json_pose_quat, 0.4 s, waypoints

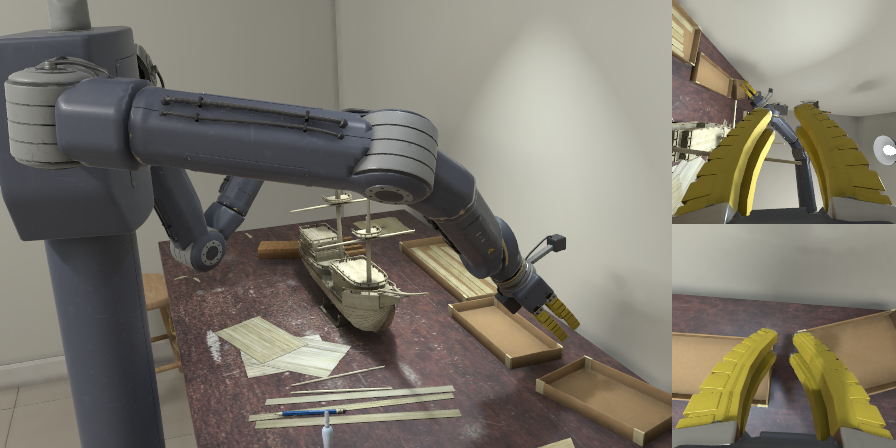R 807 -90 82, 65 18 -74, 19 -98 -7, 17. L 507 362 344, 72 -69 -7, 17 8 98, 27. Camera 314 -1202 666, 8 95 -31, 99 -10 -4
{"right": {"position": [0.807, -0.090, 0.082], "rotation": [0.068, -0.929, -0.078, -0.354], "gripper": 0.017}, "left": {"position": [0.507, 0.362, 0.344], "rotation": [0.648, 0.645, 0.345, 0.214], "gripper": 0.027}}

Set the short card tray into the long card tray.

{"right": {"position": [0.794, -0.076, 0.077], "rotation": [0.058, -0.945, -0.087, -0.310], "gripper": 0.027}, "left": {"rotation": [0.648, 0.644, 0.346, 0.214], "gripper": 0.026}}
